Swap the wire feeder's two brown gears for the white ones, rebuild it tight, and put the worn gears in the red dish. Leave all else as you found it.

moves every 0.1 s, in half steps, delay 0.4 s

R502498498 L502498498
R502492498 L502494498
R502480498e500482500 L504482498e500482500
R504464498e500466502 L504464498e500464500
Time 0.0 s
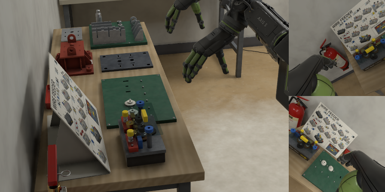C528 R533638638500600500403500476096t515488623i521606624m504606625r487607622l472604602e582631703 L541641552501600500597499523096t515512623i521394624m504394625r487393622l472396602e595612490

R504450498e500454500 L502450498e500454500
R504444498e498452498 L502444498e500454504
R502446498e498454498 L502448498e500454502
R502452498e500454500 L504452498e500454500
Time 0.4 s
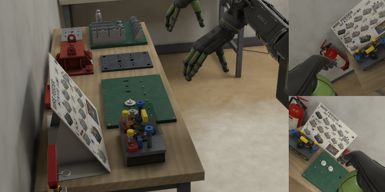C528 R533634638500600500403500476096t515488623i521606624m504606625r487607622l472604602e582627703 L541637552501600500597499523096t515512623i521394624m504394625r487393622l472396602e595608490

R502454498e502456500 L504454498e500454500
R504456498e502458500 L502456498e500458500
R504466498e502464502 L502466498e498462498
R504482498e502478504 L504482498e498476496
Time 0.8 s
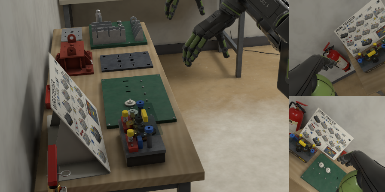C528 R533623638500600500403500476096t515488623i521606624m504606625r487607622l472604602e582617702 L541627552501600500597499523096t515512623i521394624m504394625r487393622l472396602e595598490

hold
hold
hold
hold
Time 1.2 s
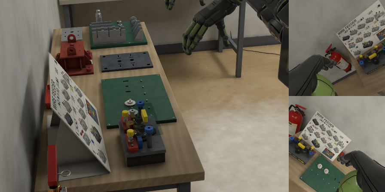C528 R533616638500600500403500476096t515488623i521606624m504606625r487607622l472604602e582609703 L541620552501600500597499523096t515512623i521394624m504394625r487393622l472396602e595590490

hold
B503495505
B508486515
B515474528
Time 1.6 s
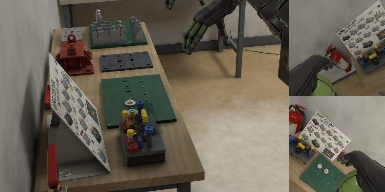C528 R533617638500600500403500476096t515488623i521606624m504606625r487607622l472604602e582609703 L541620552501600500597499523096t515512623i521394624m504394625r487393622l472396602e595591490

B522463539
B527455548
B530451553
B532450555
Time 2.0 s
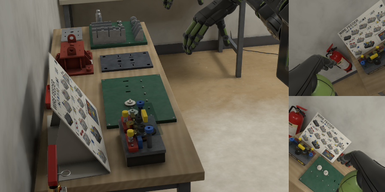C528 R528616636500600500404500472096t515488623i521606624m504606625r487607622l472604602e573609705 L540620551501600501596499527096t515512623i521394624m504394625r487393622l472396602e595591493

B531451554
B528455549
B523463541
B517472531
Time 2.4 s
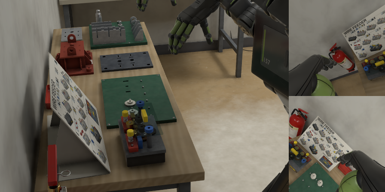C528 R502617637500600499409500458096t515488623i521606624m504606625r487607622l472604602e539609709 L527620555501600500591499542096t515512623i521394624m504394625r487393622l472396602e593591503

B509484518
hold
hold
hold
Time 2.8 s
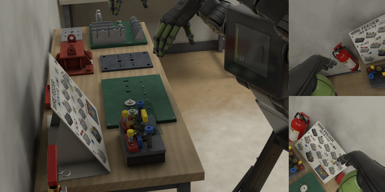C528 R482617632501600500415500447096t515488623i521606624m504606625r487607622l472604602e510609708 L517620553501600501585499553096t515512623i521394624m504394625r487393622l472396602e590591510

hold
hold
hold
hold
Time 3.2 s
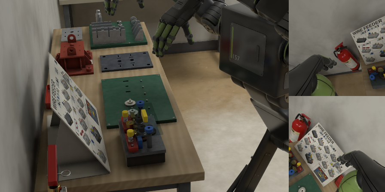C528 R484616630500600500416500446096t515488623i521606624m504606625r487607622l472604602e508609708 L519620552500600501584499554096t515512623i521394624m504394625r487393622l472396602e590591511

hold
hold
hold
hold
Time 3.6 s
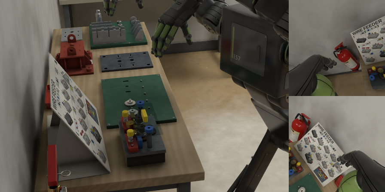C528 R481617631501600500416500446096t515488623i521606624m504606625r487607622l472604602e508609709 L517620553501600501584499554096t515512623i521394624m504394625r487393622l472396602e589591511

Ri501500500r500495501
Rm501500500r500472499l501485506
Ri502500500m502500500r501440477l505454502
Rr502442452l507437477
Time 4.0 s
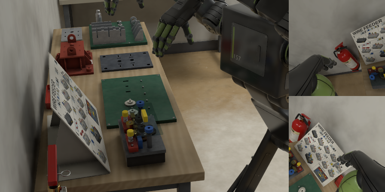C528 R482616631500600500416500446096t515488623i521606624m504606625r487607622l472604602e508609709 L518620553501600501584499554096t515512623i521394624m504394625r487393622l472396602e590590511

Rr505467448l506453454
Rr502492472l504483460
Rr500500489l501499481
Rl500501494
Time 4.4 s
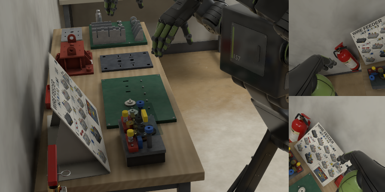C528 R482616631500600500416500446096t515488623i523605624m506606625r488547599l474557603e508609709 L518620553501600501584499554096t515512623i521394624m504394625r487393622l472396602e589591511

R505498493500504500500t500509501i500488501m500491500r500501496l501500496
R510498478500512500500t500512501i500485501m500488500r500500498 L507498494
R516500459500524500500t500513501i501487500m500488500 L514498487
R522502440500538500500t500512500i501489500m500488500 L521498476
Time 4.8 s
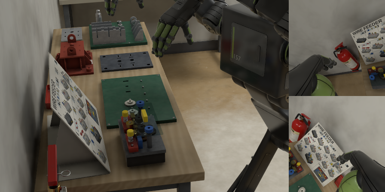C528 R482616631500600500416500446096t515488623i523606624m506606625r490540568l478539563e508609709 L518620553501600501584499554096t515512623i521394624m504394625r487393622l472396602e589591511

R525510428500552500500t500513500i500488500m500488500 L529498469
R524528423502564501500t500512500i500488500m500488500e490432413 L534498462
R525550428500574500500t500512500i500488500m501488500e501426402 L537500459
R522568440499586502500t500511500i500490500m501488500e517420394 L539498456
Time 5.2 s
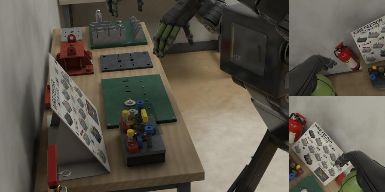C528 R484617623501600499408500462073t515503624i524588625m506592625r490540566l479539560e506603702 L520620550501600501584499554096t515512623i521394624m504394625r487393622l472396602e592591509

R518582453499594502500t500509500i500495500m500490500e520430382 L542496453
R514590462500600500500t500502500i500497500m500495500e522444374 L546498450
R509594469498600499500t500503500m500497500e510472376 L546498450
R506600476499600502500t500505499i500496499m500497499l500500499e493504386 L543498451
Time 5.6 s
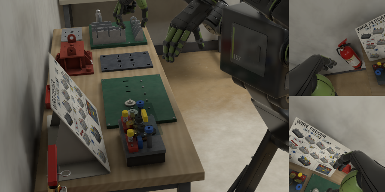C528 R489628609501600500401501515042t515518624i524573625m507576625r490540566l479539560e506587681 L527620542501600501584499554096t515512623i521394624m504394625r487393622l472396602e600594504

R505602485500598500500t500502500i500499500m500499500e478530401 L539498456
R503602493498592499500t500501500e466548422 L537498459
R502596496497580501500e462556447 L533498464
R502582501500562500500 L528498471
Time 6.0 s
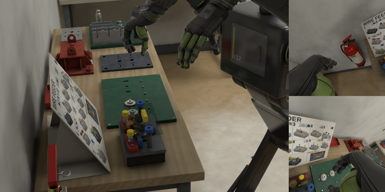C528 R491648602500600500437500577032t515523624i524569625m506570625r490540566l479539560e508580655 L536620531501600501584499554096t515512623i521394624m504394625r487393622l472396602e611599498

R501566503500546500500 L525496478
R501548503498530499500 L517496486
R501530503498518499500 L509498493
R501514503 L505498498
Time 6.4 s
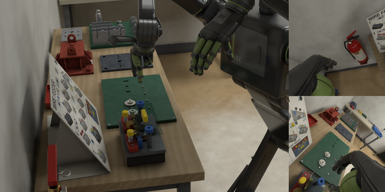C528 R491669600500600501491499600031t515524624i524569625m506570625r490540566l479539559e501591642 L543620522501600501584499554096t515512623i521394624m504394625r487393622l472396602e620604495

hold
hold
hold
hold
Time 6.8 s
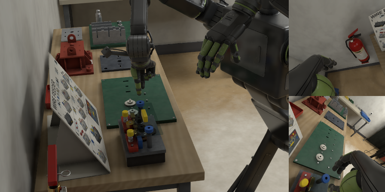C528 R491676600501600500507500600031t515524624i524569625m506570625r490540566l479539559e499595640 L545620519501600501584499554096t515512623i521394624m504394625r487393622l472396602e622605494

hold
R500496504 L499496506
R499496506 L501496507
hold
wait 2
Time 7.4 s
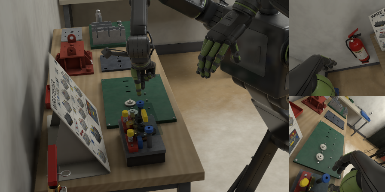C528 R491676600501600500506500600031t515524624i524569625m506570625r490540566l479539559e499595640 L545620519501600501584499554096t515512623i521394624m504394625r487393622l472396602e622605494

R500502509499546502500
R501506513499590502500
R499510513498608499500e469540537
R499512508498608499500e462552553
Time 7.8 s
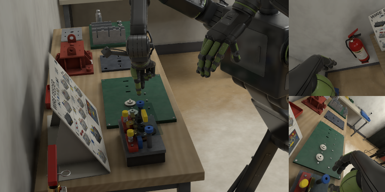C528 R491676600501600500506500600031t515524624i524569625m506570625r490540566l479539559e499595641 L545620520501600501584499554096t515512623i521394624m504394625r487393622l472396602e622605494

R501510507498608499500e464554567
R502510505498606499500l500500501e471550577
R503510503498608499500e479548589
R503508503498608499500e490536594
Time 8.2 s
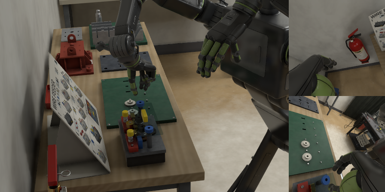C528 R491678602499600500571500570031t515524624i524569625m506570625r490540566l479539559e493603648 L545620520501600501584499554096t515512623i521394624m504394625r487393622l472396602e622605494

R503508503498608499500e502524597
R503508503497608501500e511522601
R503510503497606501500e518524599
R503510503497606501500e525520594
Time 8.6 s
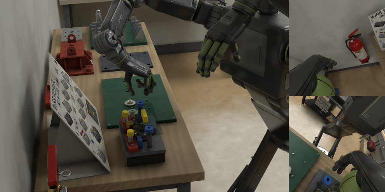C528 R491680602500600500600500498031t515524624i524569625m506570625r490540566l479539560e489612666 L545620520501600501584499554096t515512623i521394624m504394625r487393622l472396602e622605494

R504510502497602501500e527520584
R504508502497596501500
R504504500497566501500
R505500498498528499500
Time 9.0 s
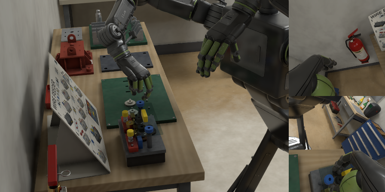C528 R492683602500600501569501428031t515524624i524569625m506570625r490540566l479539560e492616687 L545620520501600501584499554096t515512623i521394624m504394625r487393622l472396602e622605494

hold
hold
R501506503
R503514503e496514498
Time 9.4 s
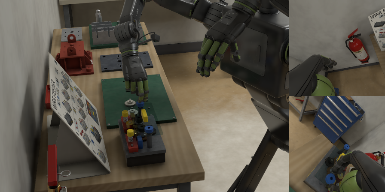C528 R492684602500600500527500404031t515524624i524569625m506570625r490540566l479539560e496616696 L545620520501600501584499554096t515512623i521394624m504394625r487393622l472396602e622605494

R503520503e496518500
R502520501e494516498
R502518501e495510496
R502514501e496510498
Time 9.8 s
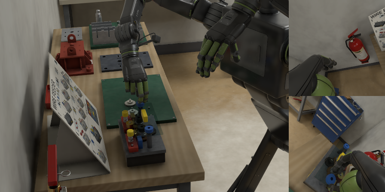C528 R492686602500600500528500404031t515524624i524569625m506570625r490540566l479539560e496617696 L545620520501600501584499554096t515512623i521394624m504394625r487393622l472396602e622605494

R502508501 L502498501
hold
hold
hold
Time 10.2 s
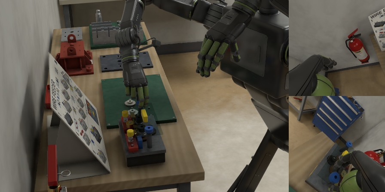C528 R492690602500600500528499404031t515524624i524569625m506570625r490540566l479539560e495620696 L545620520501600501584499554096t515512623i521394624m504394625r487393622l472396602e622605494

hold
R503498499i500501500
hold
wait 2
Rt500505500i500495500m500495500
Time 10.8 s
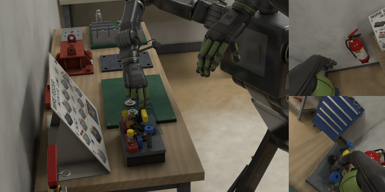C528 R492691602500600499528499404031t515524624i524569625m506570625r490540566l479539560e495620696 L545620520501600501584499554096t515512623i521394624m504394625r487393622l472396602e622605494

hold
Rt500505500i500495500m500495500
Rt500504500i500496500m500496500
Rt501513496i499494498m499493497r500500499l500500498
Rt502525491i498488496m499488494r500500497l501500497
Rt503528488i498487495m499486493
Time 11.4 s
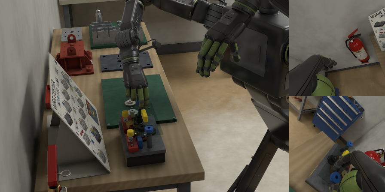C528 R492691602500600500528499404024t515527624i524566625m506566626r490540566l479539560e495620696 L545620520501600501584499554096t515512623i521394624m504394625r487393622l472396602e622605494

Rt502524491i498489496m500488495r500500497l501501497
Rt502524491i498488496m500487495r500500497
R502496501502496501500t502523492r500500497l500500498
R502496501502486501500t502522492i499489497m500488495r500500497l500500498
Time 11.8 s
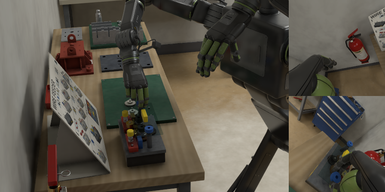C528 R492691602500600500528500404019t515530624i524563625m506564625r490540564l479539557e495620696 L545620520501600501584499554096t515512623i521394624m504394625r487393622l472396602e622605494

R502496501500476500500t501521493i499490497m500489496r500500497l500500498
R504496502500460500500t501520493l500501498
R503498503500442500500t500519494i498491497m499491496r500501498l500501498
R501498503500420500500t500517495i498492498
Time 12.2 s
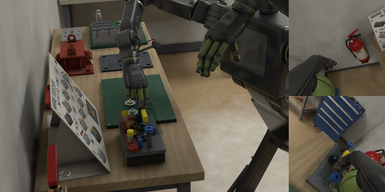C528 R492691602500600500532500405019t516530624i524563625m506564625r490540560l479539555e495620695 L545620520501600501584499554096t515512623i521394624m504394625r487393622l472396602e622605494

R501498503502398501500t501516495m499491496l500501499
R500496500502386501500i499492498r499501499l500501499
R500496500500384500500t501516495m500491497
R500496500500382500500t501517495r499501499e483498394
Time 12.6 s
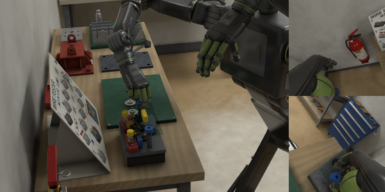C528 R492691602500600500568500426019t515530624i524563625m506564625r491540558l479541552e491624688 L545620520501600501584499554096t515512623i521394624m504394625r487393622l472396602e622605494

R502496501502382501500t500520494i498490497m500490497r500502499
R502496501504382502500t500522492i498489496m500489495
R502496501502382501500
R500496500502382501500t500521493i499490497m500491496e509476428
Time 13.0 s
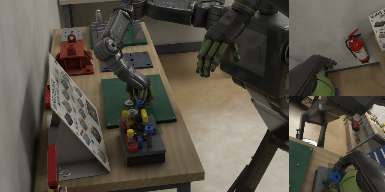C528 R491691602500600499600500502019t516530624i524564625m506564625r490541557l478542551e485625668 L545620520501600501584499554096t515512623i521394624m504394625r487393622l472396602e622605494

R500496500501382503500t500520493e514462438
R502496501501382503500
R502496501501382503500
R500496500501382503500
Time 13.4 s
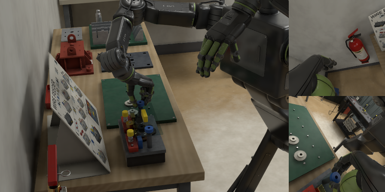C528 R491691602501600499563500577018t516530624i524563625m506563625r490543556l478542551e486623651 L545620520501600501584499554096t515512623i521394624m504394625r487393622l472396602e622605494

R501496498499382502500
R503496499500384500500
R502496501500384500500t500518494i498490497
R502496501500382500500
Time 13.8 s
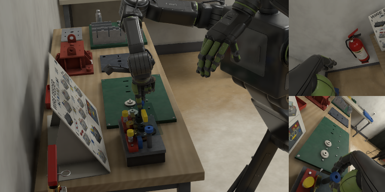C528 R491691602501600500481500598019t516530624i524564625m506564625r490543556l478542551e488618646 L545620520501600501584499554096t515512623i521394624m504394625r487393622l472396602e622605494

R502496501499382502500e502480575
R502496501499384502500
R502496501500384500500
R501496503500386500500
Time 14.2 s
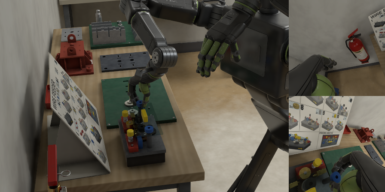C528 R492691602501600501413500549019t515530624i524563625m505564625r490543556l478542551e487615654 L545620520501600501584499554096t515512623i521394624m504394625r487393622l472396602e622605494

R501496503500386500500e528518627
R503496503502394501500
R501496503500410500500i498492497
R501498503500420500500m501491496
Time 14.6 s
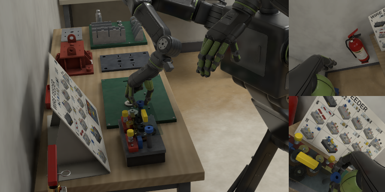C528 R492691602501600501406501466019t514530624i524563625m505564625r490543556l478542551e489615677 L545620520501600501584499554096t515512623i521394624m504394625r487393622l472396602e622605494

R501498503500436500500e518494534
R502496501498466499500t501520493i498490497
Rt501521493m500490496
Rt501522493i498489497
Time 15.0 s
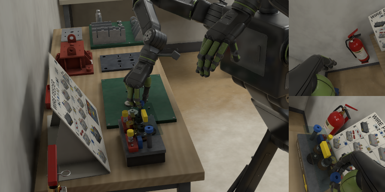C528 R493691602500600501450501413019t515530624i524563625m506563625r490543556l478542551e495618695 L545620520501600501584499554096t515512623i521394624m504394625r487393622l472396602e622605494

hold
Rt501521493
hold
Rt501518494i498491497m500491496
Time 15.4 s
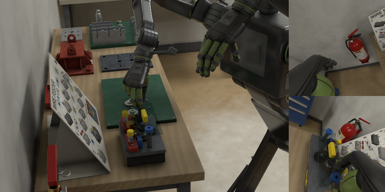C528 R493691602500600500464500407019t515530624i524563625m506564625r490543556l478542551e497617697 L545620520501600501584499554096t515512623i521394624m504394625r487393622l472396602e622605494

R503496499
Rt500517495i499492497m500492497
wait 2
R503496499500506500500t500511497i499495499m500495498
R503496499500520500500t500502500i499499500m500499500e494516499
R503496499500548500500t500498500i500502500m500502500e485532489
R503498499500576500500t500497500i500504500m500504500e472548468
